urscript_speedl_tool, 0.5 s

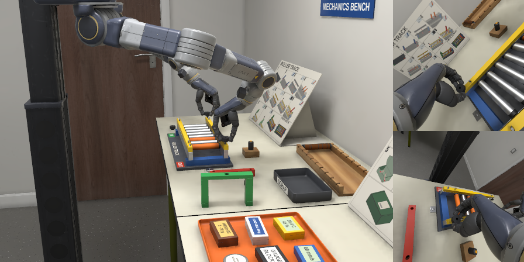R 87 414 1361, -1 100 1, -89 -1 45, 17, tips 14 29 125, 24 61 125, 6 60 125, -10 43 56, -22 42 51. L 38 415 1709, 0 100 0, -99 0 12, 17, tips 15 -28 124, 24 -62 125, 6 -60 125, -10 -43 56, -22 -42 51. Base. Camera 511, 0 28 96, 100 2 0

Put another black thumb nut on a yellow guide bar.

speedl(in_tool([0.000, 0.000, 0.007, 0.00, 0.00, 0.00]), a=5) # right
rq_move(250) # right
set_thumb([0.002, 0.001, -0.001]) # right
set_index([0.000, 0.000, 0.000]) # right
set_middle([0.000, 0.000, 0.000]) # right
set_ring([0.000, 0.000, 0.000]) # right
set_little([0.000, 0.000, 0.000]) # right
speedl(in_tool([0.000, 0.001, 0.007, 0.00, 0.00, 0.00]), a=5) # left
rq_move(249) # left
set_thumb([0.000, 0.000, 0.000]) # left
set_index([-0.001, 0.002, -0.001]) # left
set_middle([0.001, -0.002, 0.001]) # left
set_ring([0.000, 0.000, 0.000]) # left
set_little([0.000, 0.000, 0.000]) # left
set_base([0.000, 0.000, 0.000])
